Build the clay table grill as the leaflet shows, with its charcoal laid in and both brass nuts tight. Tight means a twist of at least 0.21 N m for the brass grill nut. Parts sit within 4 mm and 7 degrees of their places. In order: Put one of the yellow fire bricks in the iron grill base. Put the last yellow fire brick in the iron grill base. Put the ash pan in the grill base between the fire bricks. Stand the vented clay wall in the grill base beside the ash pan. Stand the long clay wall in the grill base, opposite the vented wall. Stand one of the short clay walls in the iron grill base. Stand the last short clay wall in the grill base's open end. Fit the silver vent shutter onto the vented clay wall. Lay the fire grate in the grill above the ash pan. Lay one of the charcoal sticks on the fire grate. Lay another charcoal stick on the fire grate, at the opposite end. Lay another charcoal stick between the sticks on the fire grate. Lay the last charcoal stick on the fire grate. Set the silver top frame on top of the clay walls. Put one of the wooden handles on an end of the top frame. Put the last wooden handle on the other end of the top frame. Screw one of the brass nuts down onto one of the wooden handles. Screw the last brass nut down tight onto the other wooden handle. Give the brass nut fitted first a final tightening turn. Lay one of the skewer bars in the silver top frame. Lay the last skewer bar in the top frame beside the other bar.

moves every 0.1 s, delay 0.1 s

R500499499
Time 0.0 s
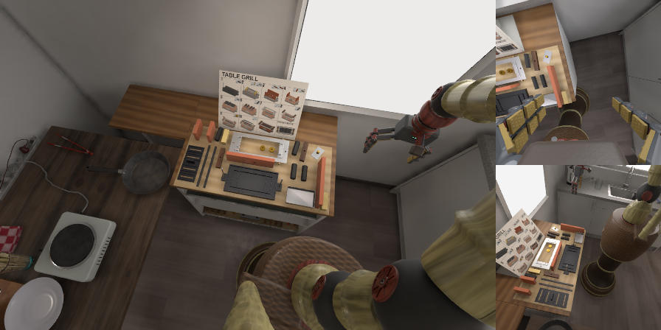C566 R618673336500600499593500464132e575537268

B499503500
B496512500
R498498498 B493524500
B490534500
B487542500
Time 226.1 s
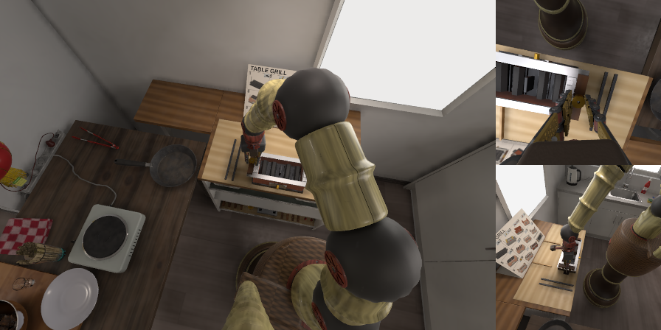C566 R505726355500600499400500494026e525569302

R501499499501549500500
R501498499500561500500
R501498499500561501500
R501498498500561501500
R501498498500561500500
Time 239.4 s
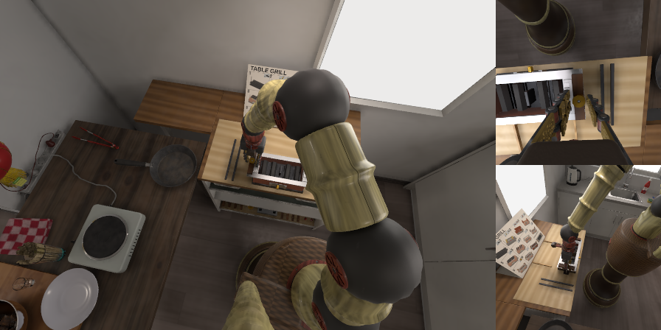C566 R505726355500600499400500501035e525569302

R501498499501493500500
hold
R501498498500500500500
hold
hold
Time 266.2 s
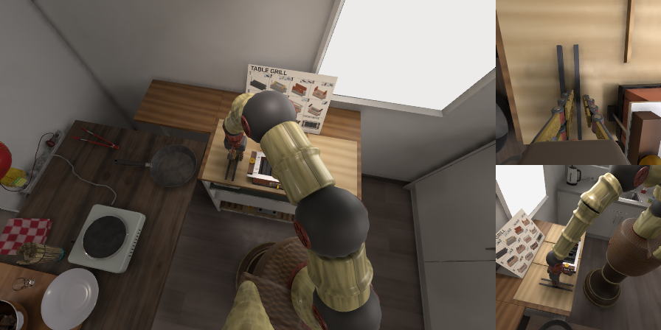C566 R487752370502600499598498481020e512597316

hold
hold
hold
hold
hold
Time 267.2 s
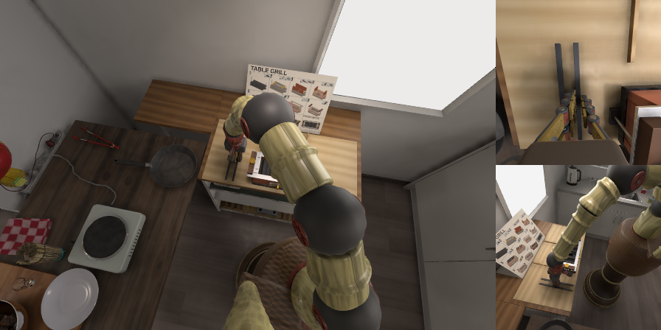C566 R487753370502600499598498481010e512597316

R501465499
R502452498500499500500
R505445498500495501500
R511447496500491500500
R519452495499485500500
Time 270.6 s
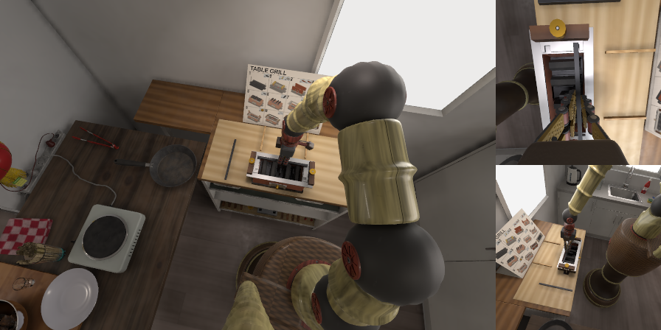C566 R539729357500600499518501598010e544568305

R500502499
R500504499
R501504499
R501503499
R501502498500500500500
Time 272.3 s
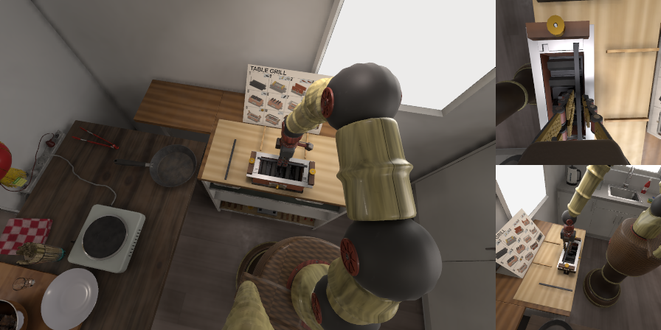C566 R539728357500600499520501598018e544569305

R487482501500510500503
R475482505500518500500
R465482508500526500500
R457484511500532500500
R454487511500534500500
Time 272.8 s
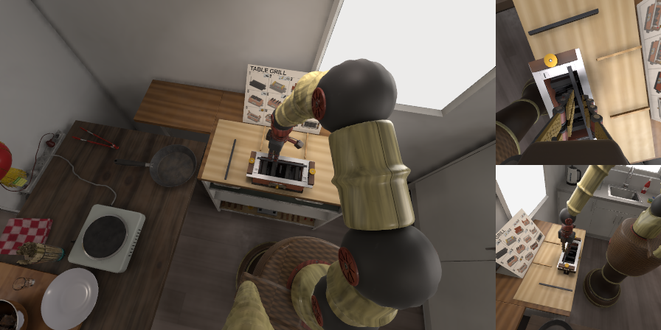C566 R525721361501600499553500585019e537565303

R454492510500535500500
R454495510500535501500
R454499510500536501500
R454503511500536501500
R454509510500535501500
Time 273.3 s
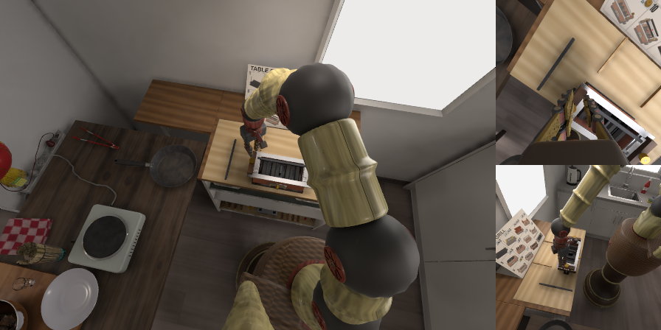C566 R500720367501600499593499537021e524569304

R456516510501533501500
R460524509501530500500
R466531507501526500500
R476536504501519501500
R485537503501513501500
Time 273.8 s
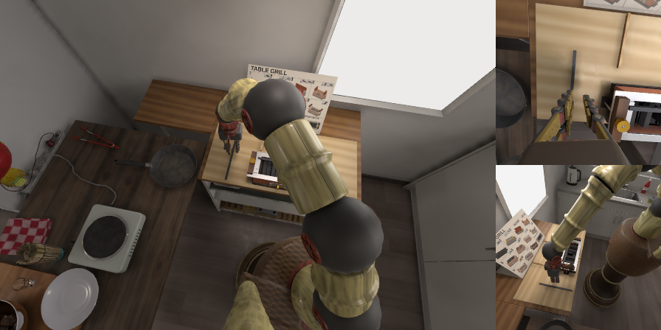C566 R482734371502600499599497488021e512584310

R493531501501507501500
R498523499501503501500
R501513498
R501507498
R501502499
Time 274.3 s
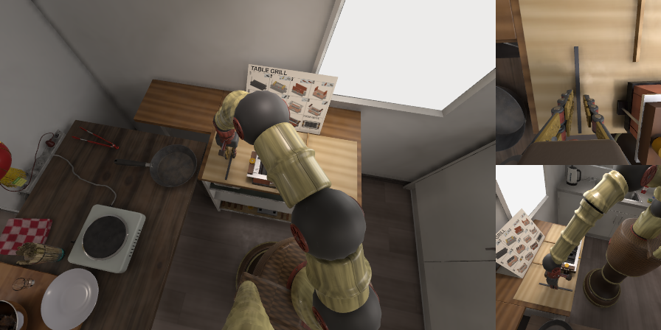C566 R479745371502600499598498481021e509593314

R501501499
hold
hold
hold
hold
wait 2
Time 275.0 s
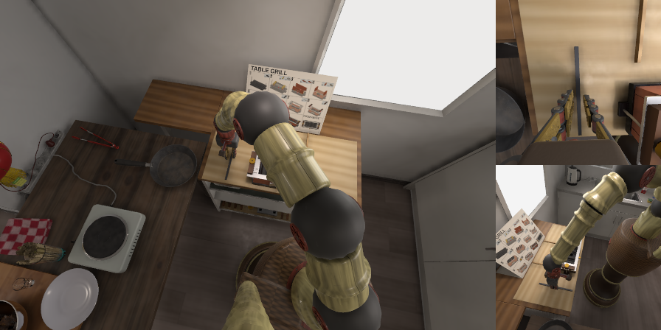C566 R479746372502600500598498481021e509594314

hold
R501503499
R501508499
R501513499
R500514499
R501512498
R501507498500500500479
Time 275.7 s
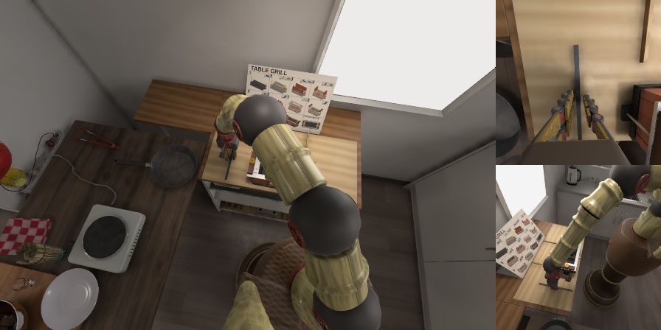C566 R479752372502600499598498481021e508599316

R501501499
hold
hold
hold
hold
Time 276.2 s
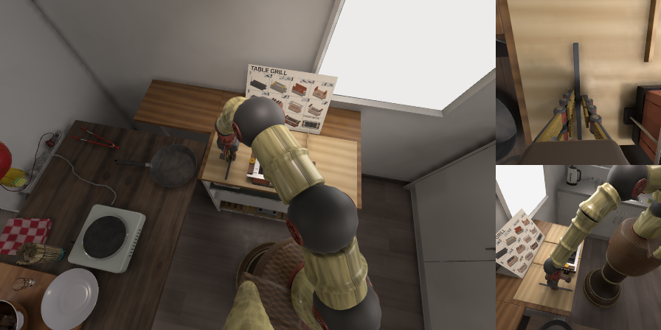C566 R479754372502600499598498481010e508600316

hold
hold
R500497498
R501491498
R502482498500501500500
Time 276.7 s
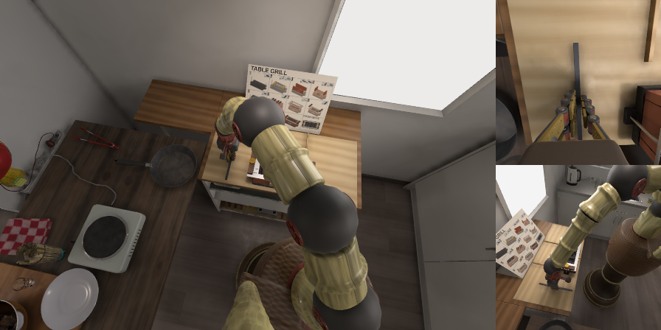C566 R479753371502600499598498481010e508599316

R506466497501504501500
R510453494500508501500
R518447490500514500500
R524449487499518499500
R529455484499522500500
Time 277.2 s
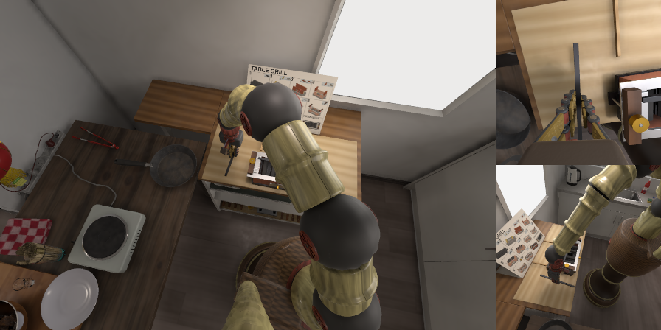C566 R486732368501600500593499464010e515580309

R532461483499525500500
R534467481499527500500
R535471481499527499500
R537476480499528499500
R538480480499529499500
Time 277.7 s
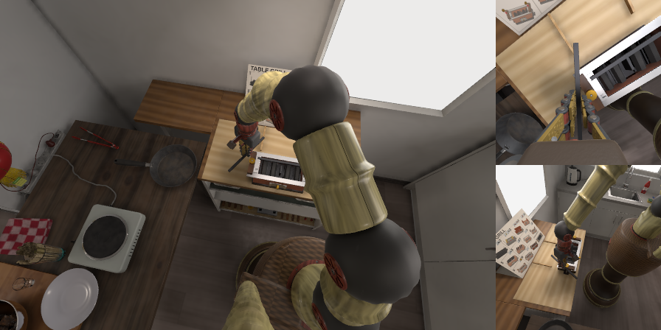C566 R503716359501600499567499425010e526564299

R538484479499529500500
R538488479500530500500
R539493479500530499500
R539497479499529499500
R537504479499529500500
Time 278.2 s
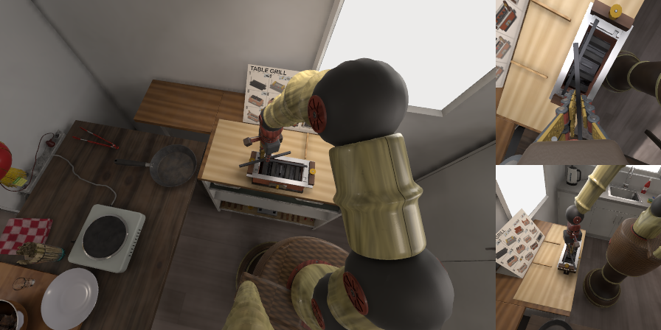C566 R525712348500600499514499401010e537556292

R535512480500528500500
R530520484500523499500
R523525487500517499500
R513525492500510499500
R506522495
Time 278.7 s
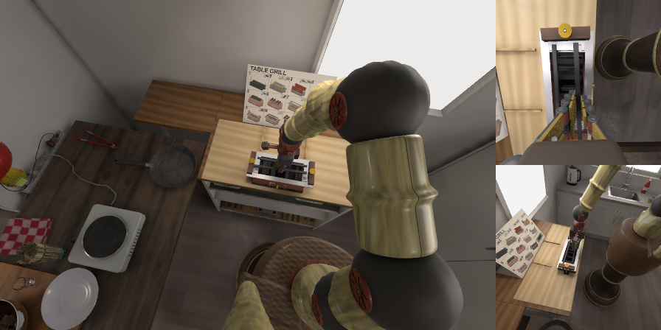C566 R536723342500600498483498402010e542561296

R502514498500501500500
R501507498
R501501498
R501499498501500500500
hold
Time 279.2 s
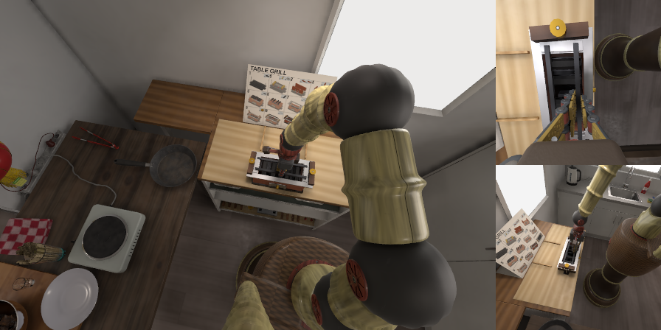C566 R536728342500600498481498402010e543564299

hold
hold
R501498499
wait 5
R501499498
R501501498
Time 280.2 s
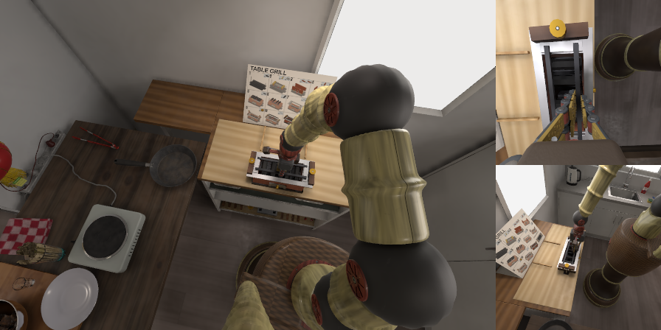C566 R537728342500600498481498402010e543564299

R501502499
R501502499
R501503499
R500504498
R500504499
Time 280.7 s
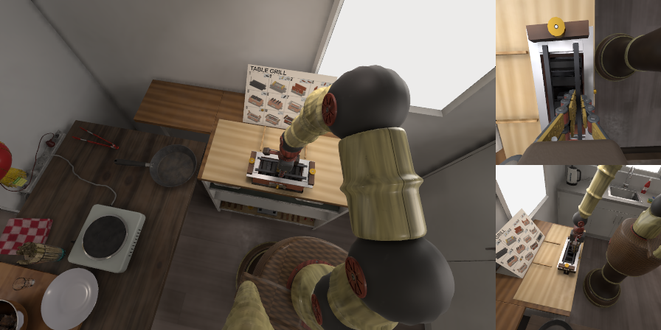C566 R537731342500600498481498402010e543566300

hold
hold
R501498498501500501500
R501498498
hold
